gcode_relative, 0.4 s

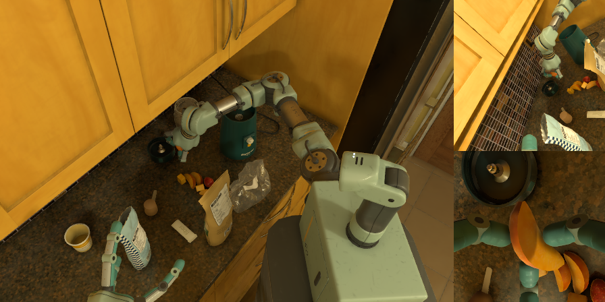R 451 -536 1021, 30 -28 -91, -85 35 -39, 29, tips 0 -24 132, 19 10 132, -19 10 132. L 480 40 1416, -26 -96 -7, -94 26 -20, 142, tips 0 82 147, 71 -41 147, -71 -41 147. Base. Camera 332 348 2105, -4 -62 -78, -100 5 1

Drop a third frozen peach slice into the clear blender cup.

T1 G91 G1 X-10.4 Y-83.0 Z35.6 A-7.2 B-11.1 C-4.0 S13.7
